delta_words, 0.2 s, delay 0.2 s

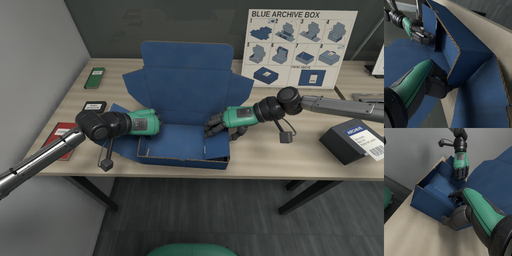R 103 483 340, -25 97 4, -97 -25 8, 61, tips 15 26 124, 21 103 125, 4 101 125, -12 100 122, -28 95 107. L -139 479 386, -9 72 69, -100 -8 -4, 0, tips 15 -37 123, 22 -49 125, 4 -50 124, -12 -50 121, -28 -49 110. Base. Head 0 45. Camera 1293, 0 79 62, 100 0 0

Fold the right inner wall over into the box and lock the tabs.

R right 4 down 13 near 1 tipnear 1 tipright 2 close 16t500503499i500497501m500492501r500499500l500500500 L left 2 down 11 tipnear 1 tipleft 1t504469485i497520490m500505497r500503499l500500500 B500500500 E501500
